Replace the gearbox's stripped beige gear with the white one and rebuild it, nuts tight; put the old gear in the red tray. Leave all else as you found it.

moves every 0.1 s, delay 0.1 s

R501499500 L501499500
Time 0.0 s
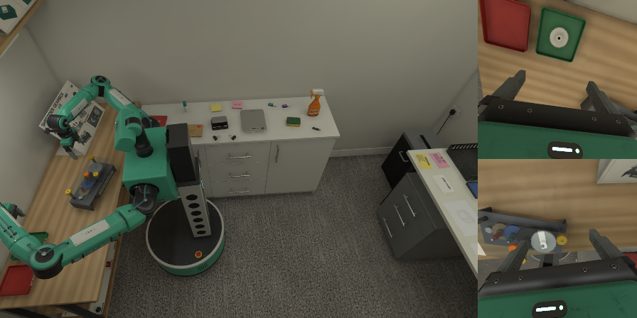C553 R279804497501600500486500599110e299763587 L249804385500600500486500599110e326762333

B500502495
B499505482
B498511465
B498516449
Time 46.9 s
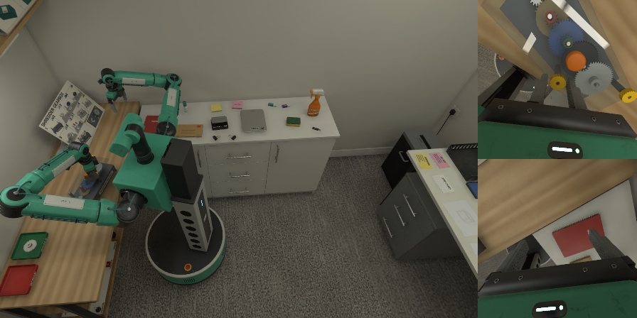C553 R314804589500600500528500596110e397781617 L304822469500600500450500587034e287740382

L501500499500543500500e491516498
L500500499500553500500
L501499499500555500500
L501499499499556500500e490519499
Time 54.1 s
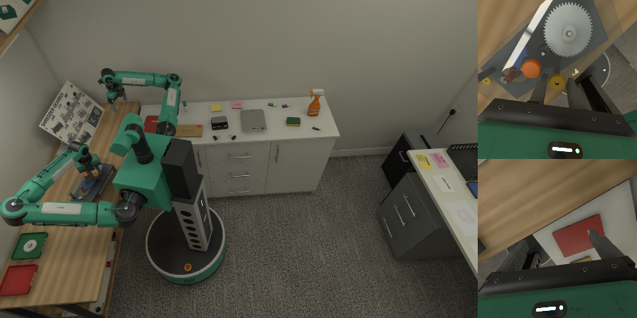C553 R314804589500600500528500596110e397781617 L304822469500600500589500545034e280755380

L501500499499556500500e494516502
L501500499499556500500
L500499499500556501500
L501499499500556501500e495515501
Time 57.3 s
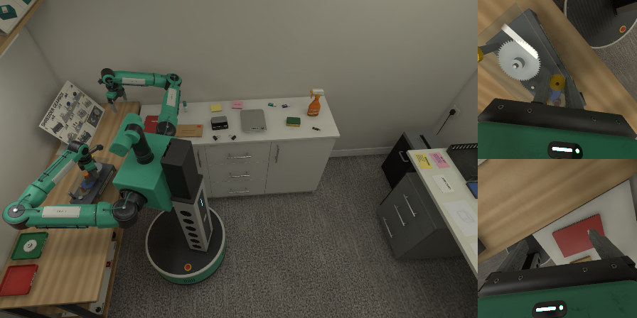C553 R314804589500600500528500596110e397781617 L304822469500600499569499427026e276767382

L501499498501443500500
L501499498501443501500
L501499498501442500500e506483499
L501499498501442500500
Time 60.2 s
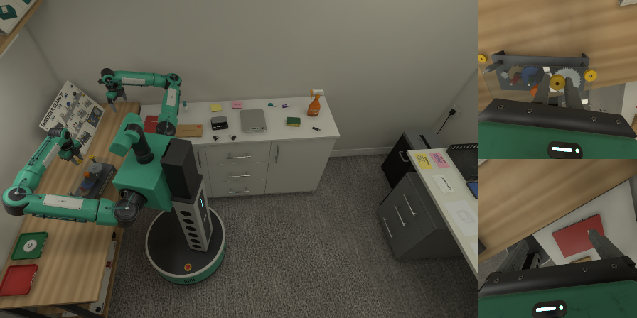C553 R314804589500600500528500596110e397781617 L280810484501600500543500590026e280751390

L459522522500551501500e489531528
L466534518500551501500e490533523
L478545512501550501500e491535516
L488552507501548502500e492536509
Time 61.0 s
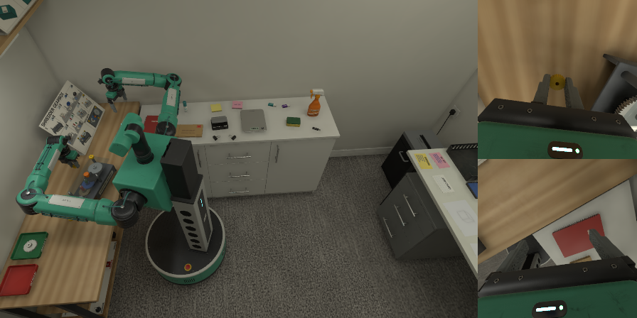C553 R314804589500600500528500596110e397781617 L260841495500600500599500483026e273777404

L501523499
L501515499
L501507499
hold
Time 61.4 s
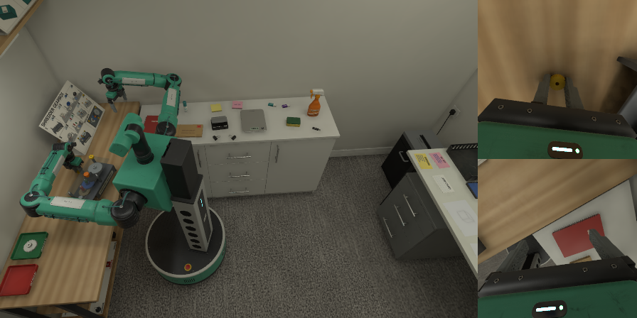C553 R314804589500600500528500596110e397782617 L260853495500600500598500479026e272783404

hold
L501499499500500500510
hold
hold
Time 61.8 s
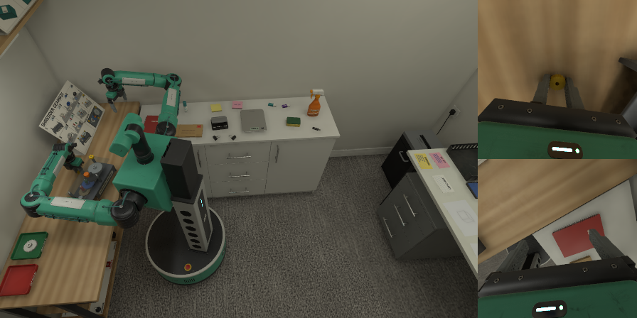C553 R314804589500600500528500596110e397782617 L260853495500600500598500479036e272784404

hold
L500497499
L500486499
L501474499
L501461499500501501500e502481500
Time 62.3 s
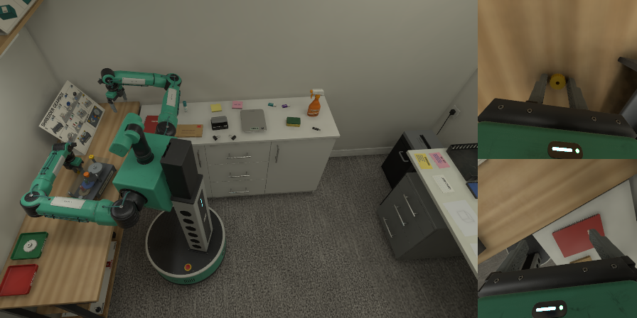C553 R314804589500600500528500596110e397782617 L259851496500600500598500479036e273783404

L501455499500506500500e503477500
L501455499500523500500e503480500
L502461498500540500500e502487501
L505465499500549500500e502490501
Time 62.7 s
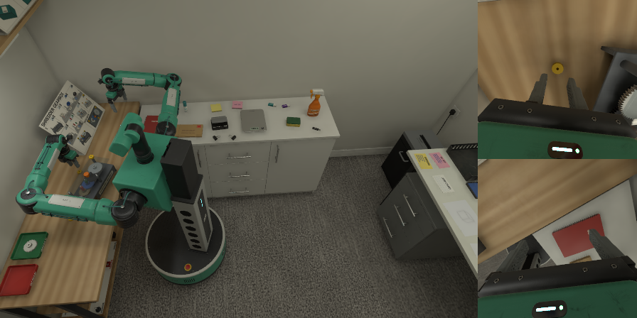C553 R314803589500600500528500596110e397781617 L260834496500600500594500466036e274774403

L508466500500551500500e502490504
L514468501500551500500e502491504
L519470502500551500500e502492505
L525475503500551501500e502493505
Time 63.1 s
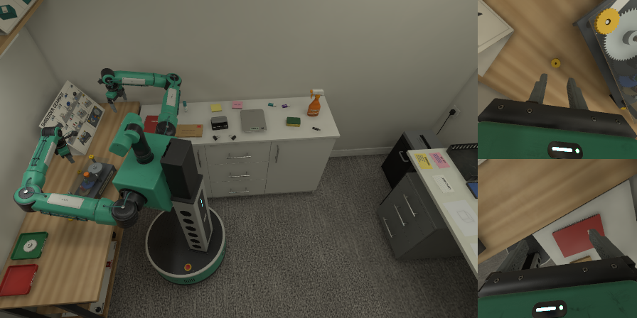C553 R314804589500600500528500596110e397781617 L263820496500600500548500412036e274770403

L529481503500551501500e501497506
L533487504499551500500e501499507
L535492505499551500500e501501509
L535496505500551500500e500505509
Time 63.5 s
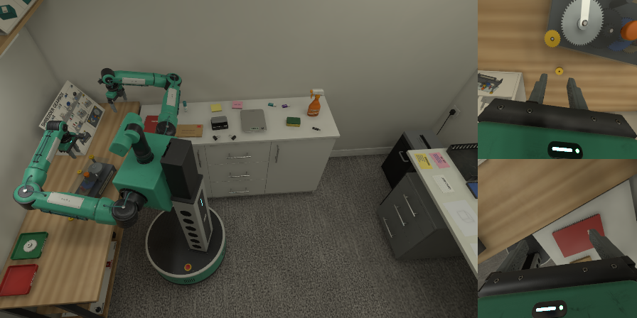C553 R314803589500600500528500596110e397781617 L274812498500600500476500403036e275767405

L534500504500550500500e499508509
L526508503500544500500e498512507
L517514501500536500500e498513506
L507510500500521500500
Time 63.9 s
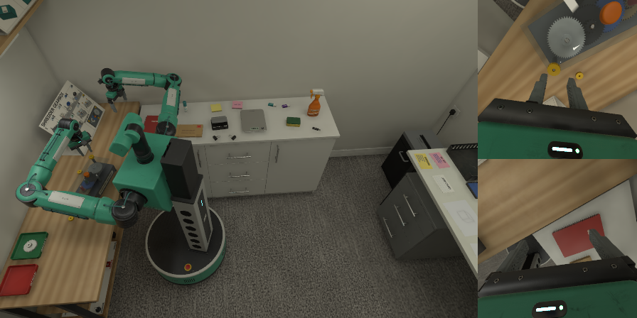C553 R314803589500600500528500596110e397781617 L287812500499600500418500442036e275770408

L503503499
hold
hold
L500508499
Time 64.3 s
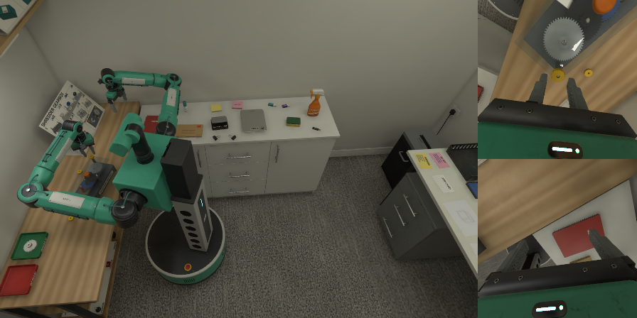C553 R314804589500600500528500596110e397781617 L289815500499600500409500458036e275772409

L499516499500500499500
L499517499
L499512499
L501506499
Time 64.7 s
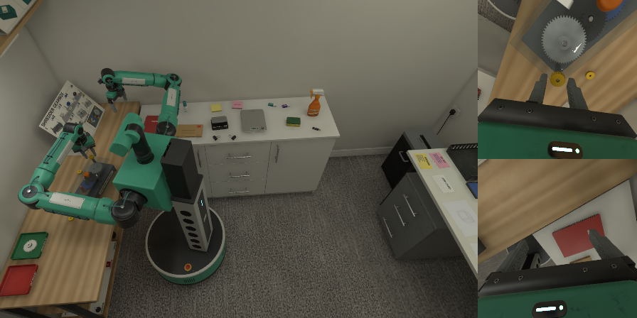C553 R314804589500600500528500596110e397781617 L289820500500600500409500458036e274775409

L501502499
hold
L500500499500500500464
hold
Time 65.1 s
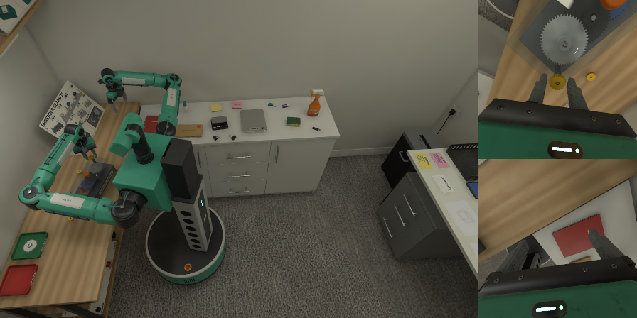C553 R314804589500600500528500596110e397781617 L289822500500600500409500458036e274776409

L501499499
hold
hold
hold
L501499498500477501500
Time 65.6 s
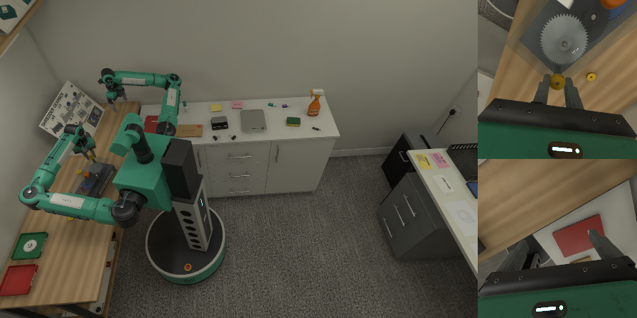C553 R314804589500600500528500596110e397781617 L289822500500600500409501458026e274777409

L501499498500454501500e501493500
L501499499500443500500
L501499499500442500500e502489500
L501499499500442500500
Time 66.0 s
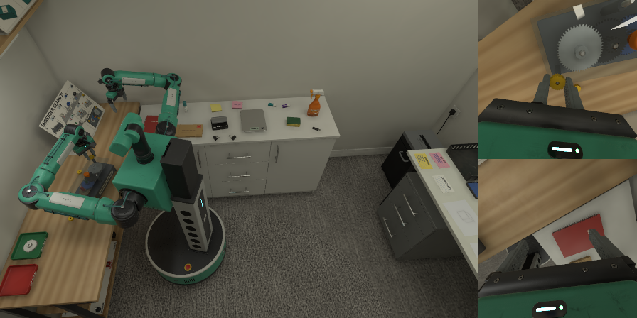C553 R314804589500600500528500596110e397781617 L288822500500600500451500413026e274775408

L501499499500442500500
L501499499501443500500e502491500
L501499499501443500500
L501499499501442500500e502490499
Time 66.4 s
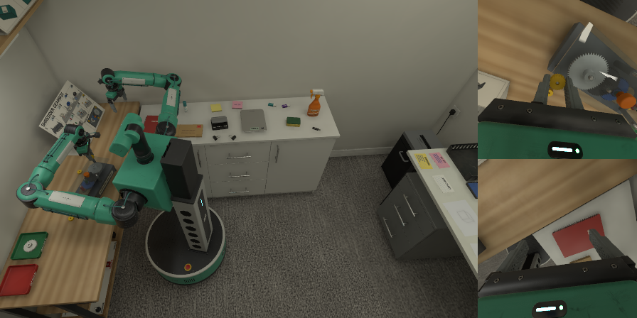C553 R314804589500600500528500596110e397781617 L288822500500600500532500405026e275770408

L501499499501443500500
L501499500501443500500e503488501
L501499500501442500500
L501499500501442500500
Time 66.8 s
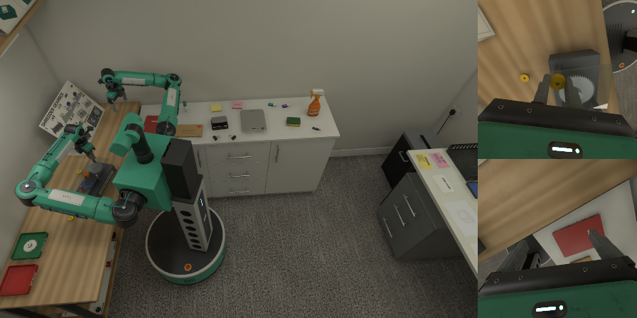C553 R314803589500600500528500596110e397781617 L289822500500600500591500459026e276766408

L501499500501443500500e504487501
L501499500501443500500
L501499500501442500500
L501499500501442500500e505487502
